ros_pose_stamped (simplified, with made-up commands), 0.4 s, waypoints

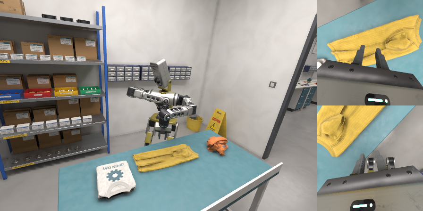R 357 95 961, 25 5 -97, 18 -98 0, 29. L 533 131 962, -25 -5 -97, -19 98 0, 31. Base. Camera 1482 324 1555, -91 -23 -34, -27 96 8
right_pose: {position: {x: 0.3568, y: 0.0947, z: 0.9614}, orientation: {x: -0.987, y: -0.092, z: -0.128, w: 0.012}}
right_gripper: {position: 0.0289}
left_pose: {position: {x: 0.5328, y: 0.1313, z: 0.9617}, orientation: {x: 0.093, y: -0.987, z: 0.012, w: 0.130}}
left_gripper: {position: 0.0308}
base: {forward: 0.0000, left: 0.0000, turn_left: 0.000}

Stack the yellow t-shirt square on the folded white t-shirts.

right_pose: {position: {x: 0.3568, y: 0.0946, z: 0.9614}, orientation: {x: -0.987, y: -0.092, z: -0.128, w: 0.013}}
left_pose: {position: {x: 0.5327, y: 0.1312, z: 0.9617}, orientation: {x: 0.093, y: -0.987, z: 0.011, w: 0.130}}
base: {forward: 0.0281, left: 0.0042, turn_left: 0.238}
